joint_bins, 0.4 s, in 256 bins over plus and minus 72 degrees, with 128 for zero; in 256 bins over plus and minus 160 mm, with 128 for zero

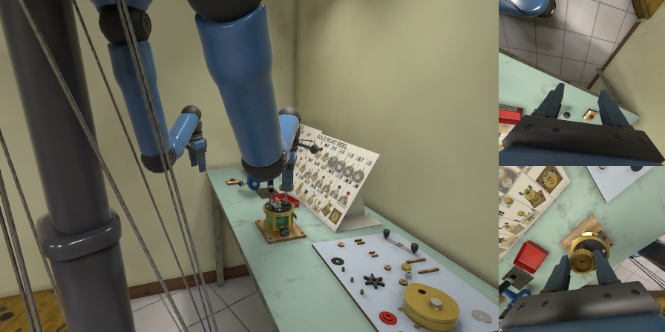R joints -35 28 77 0 -105 -92, 502 84 168, 0 0 -100, -79 -61 0, 45. L joints 43 7 105 0 -104 -45, 390 504 163, 11 10 -99, 2 99 10, 64. Torso joints 787. Base. Camera -166 -581 527, 58 76 -30, 79 -61 -3

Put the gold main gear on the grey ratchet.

128 128 126 128 131 128 111 128 128 128 128 128 128 174 128 128 128 128
